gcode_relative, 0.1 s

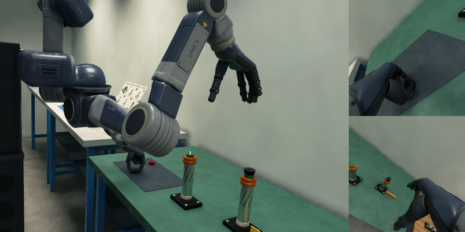R 374 -459 463, 0 0 -100, 100 0 0, 96, tips 15 -12 123, 21 106 124, 4 106 125, -13 107 122, -28 104 102. L 442 205 16, 0 0 -100, -100 8 0, 17, tips 15 -24 124, 16 -68 125, 7 -43 71, -10 -40 62, -21 -40 56. Base. Camera -160 -1034 549, 53 83 -19, 85 -53 8

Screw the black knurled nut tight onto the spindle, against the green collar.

T2 G91 G1 X0.0 Y0.0 Z0.0 A0.0 B0.0 C0.0 S2.0
T2 M100 (middle) 0.0 -0.1 -1.7
T2 M100 (ring) 0.1 0.1 -1.6
T2 M100 (little) -0.6 1.0 -0.8
